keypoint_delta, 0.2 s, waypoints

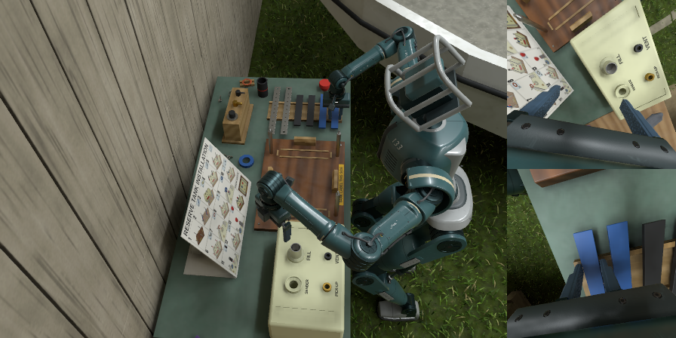R 236 1564 1533, 0 100 1, -99 0 12, 31. L -35 1301 824, 0 100 0, 62 0 -79, 110. Base. Camera 1593, -6 78 63, 100 8 0

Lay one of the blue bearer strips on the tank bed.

R500500500469500504531500496 B500500500
